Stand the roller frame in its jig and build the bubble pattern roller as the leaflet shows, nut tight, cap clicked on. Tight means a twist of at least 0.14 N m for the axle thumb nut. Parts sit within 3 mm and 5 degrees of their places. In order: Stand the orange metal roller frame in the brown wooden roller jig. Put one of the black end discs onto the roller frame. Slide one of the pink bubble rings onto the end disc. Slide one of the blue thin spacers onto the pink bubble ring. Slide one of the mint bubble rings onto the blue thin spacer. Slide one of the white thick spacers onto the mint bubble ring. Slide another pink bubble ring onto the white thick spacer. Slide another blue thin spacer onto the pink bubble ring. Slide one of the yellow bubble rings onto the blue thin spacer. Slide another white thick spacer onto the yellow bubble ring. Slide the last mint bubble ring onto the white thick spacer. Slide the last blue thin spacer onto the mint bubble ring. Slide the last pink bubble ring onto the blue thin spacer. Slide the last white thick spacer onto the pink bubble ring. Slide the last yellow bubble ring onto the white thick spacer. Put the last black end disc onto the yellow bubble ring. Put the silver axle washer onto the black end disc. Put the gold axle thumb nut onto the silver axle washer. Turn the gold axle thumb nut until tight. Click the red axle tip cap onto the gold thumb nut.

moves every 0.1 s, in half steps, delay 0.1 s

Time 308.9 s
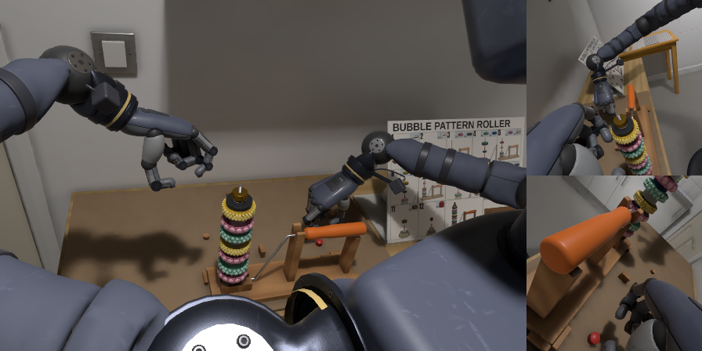C535 R551653416500600500408500462016t518525606i517569608m506543575r490541566l478539559e638596387 L479595373530593480420513441020t517477606i517429607m507457574r490460566l478461560e419555297

L481500494492464498500
L481500494492464498500
L483500493490464498500
L483500493490464498500
L481500494490462500500
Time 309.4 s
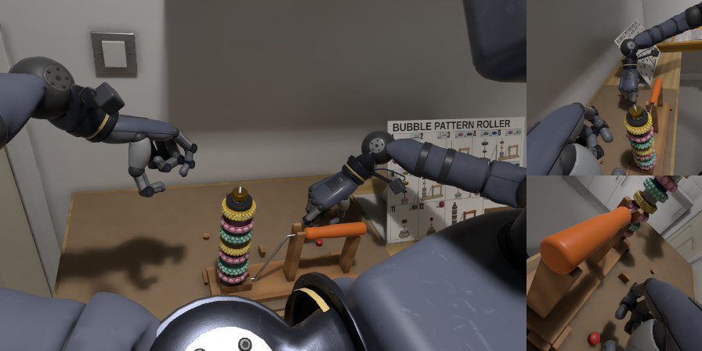C535 R551653416500600500408500462016t518525606i517569608m506543575r490541566l478539559e638596387 L475595371538591484444509417020t517477606i517429607m507457574r490460566l478461560e417557286

L481500492490462500500
L483500493492464498500
L483500493492466498500
L485500495492472498500
L491500496494480499500
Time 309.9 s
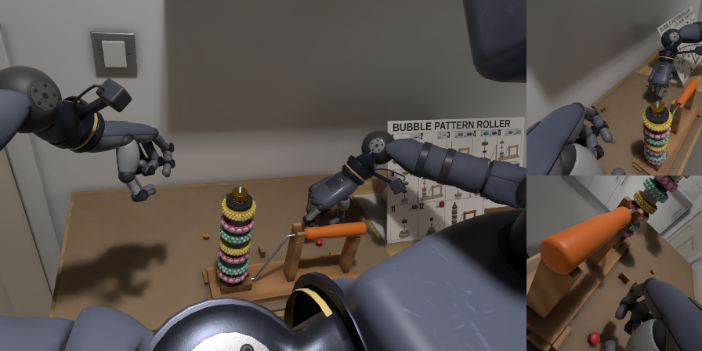C535 R551653416500600500408500462016t518525606i517569608m506543575r490541566l478539559e638596387 L470595369544589490474502403020t517477606i517429607m507457574r490460566l478461560e417558276

L496500499498490500500
hold
hold
R500522500
R500544500
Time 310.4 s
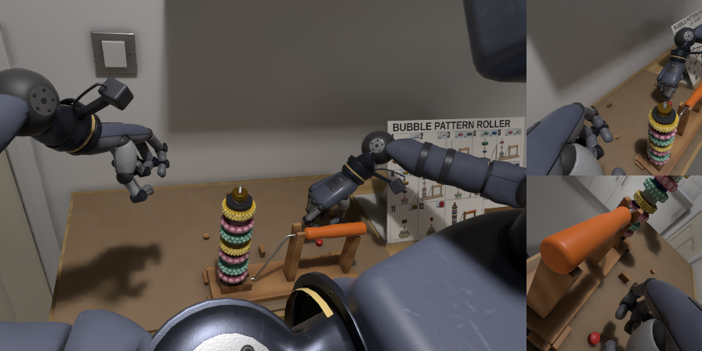C535 R551653416500600500408500462016t518525606i517569608m506543575r490541566l478539559e638596387 L469595369545589491481500402020t517477606i517429607m507457574r490460566l478461560e417559274

R500556498
R500552500e493516496 L500500500
R500540500 Le500494498
R500526500
R500514498
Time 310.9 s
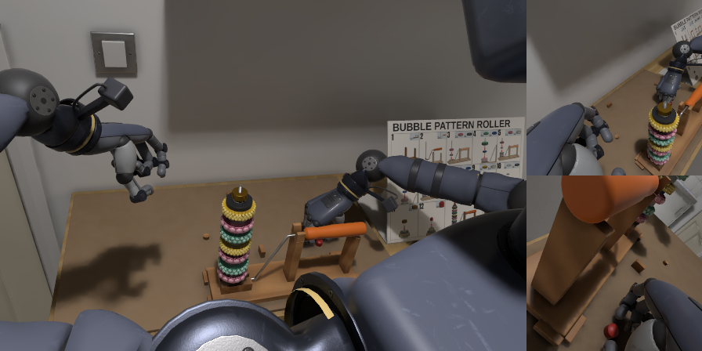C535 R551665416500600499408500462016t518525606i517569608m506543575r490541566l478539559e636600386 L469595369545589491481500402020t517477606i517429607m507457574r490460566l478461560e417558274

hold
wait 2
R500498502t500505500i501495500
hold
Ri500495500
Ri500495500
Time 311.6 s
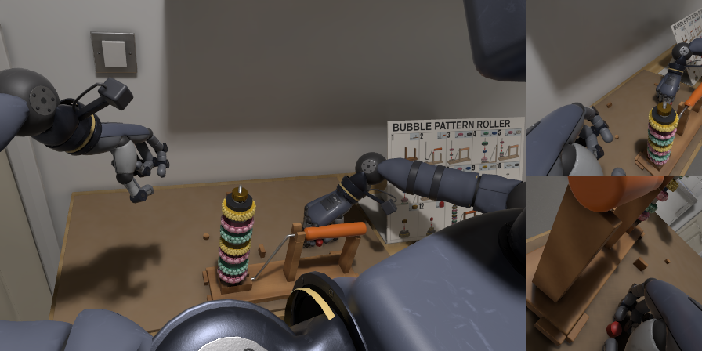C535 R551666417500600500408500462010t518529606i518565608m506543575r490541566l478539559e635601386 L469595369545589491481500402020t517477606i517429607m507457574r490460566l478461560e417558274

Rt500501500i500495500
R500496500t500502500i501495500
R500482500t500503500i501495500
R498464500t500501500i500499500
R493442496t500501499i500498498m500500499r500500499
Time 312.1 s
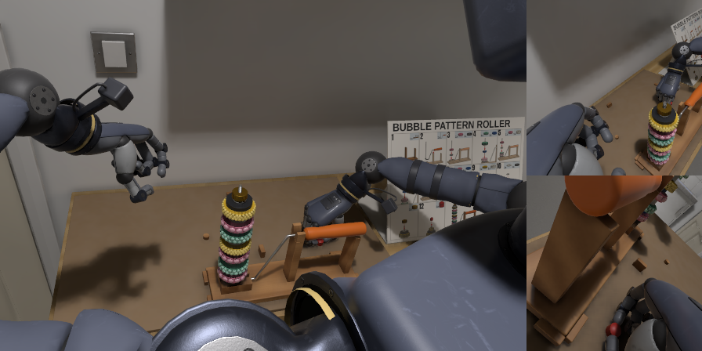C535 R551665417500600500408500462005t518531607i518559608m506543575r490541566l478539559e636600386 L469595369545589491481500402020t517477606i517429607m507457574r490460566l478461560e417558274

R483426493t501504498i501496497m500500497r500500497l501501498
R465418483500502500500t501505497i501494497
R444422473m500500497r500500497l501501497
R433424468500502500500t500505498i501493497m500500497r500500497
R431426468m500500497l500500498e460470527
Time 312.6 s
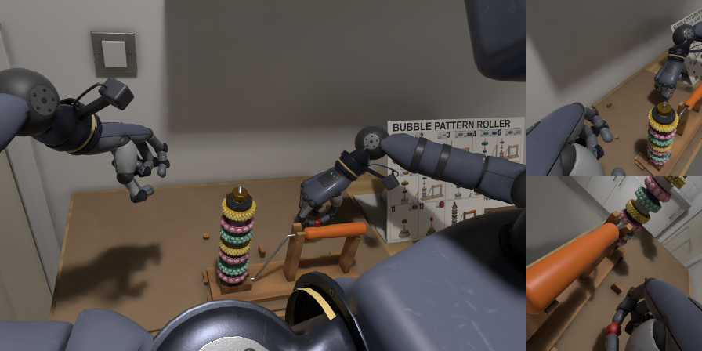C535 R544646413500600500407500463003t518533606i518559608m506543571r491541563l479540557e635594389 L469595369545589491481500402020t517477606i517429607m507457574r490460566l478461560e417558274

R429426465500502500500m500500497r499500497l500500498
R429426465500504500500m500500497l500500498
R429426465m500500497r500500497l500501498
R429426465
R429426465500502500500m500500497r500501498l500501498
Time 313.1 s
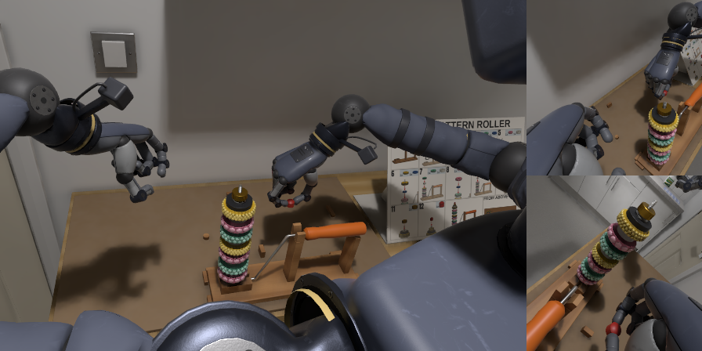C535 R525627404500600500406500465003t518533606i518559608m506544566r490540559l479540554e622587395 L469595369545589491481500402020t517477606i517429607m507457574r490460566l478461560e417558274

R429426465e438458516
R429426465500502500500
R429426465500502502500m500501499r500501499l500501499
R432428464500502502500
R438432461500502500500
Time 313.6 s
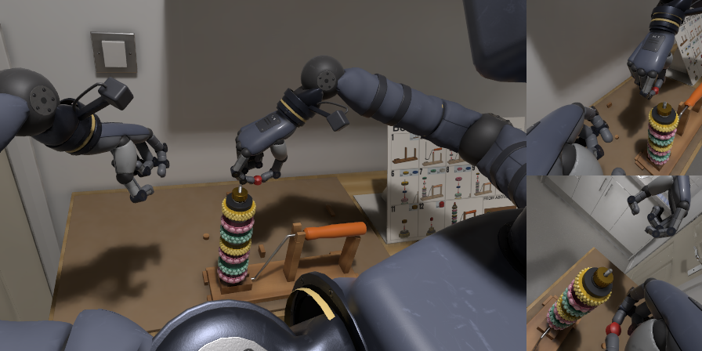C535 R506607395500600500406500466003t518533606i518559608m506544563r490542557l478542552e605577399 L469595369545589491481500402020t517477606i517429607m507457574r490460566l478461560e417558274

R464458456500502500500r499501499
R492484458
R505498475
hold
hold
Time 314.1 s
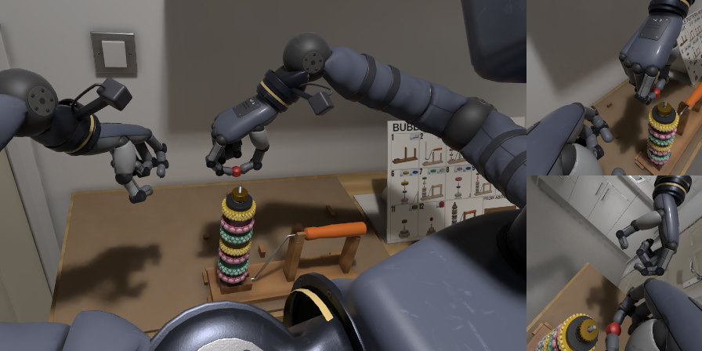C535 R498598385500600500405500468003t518533606i518559608m506545563r489543556l478542551e596571399 L469595369545589491481500402020t517477606i517429607m507457574r490460566l478461560e417558274

hold
hold
R500500498
R503500495500500502500
R506500489499500504500
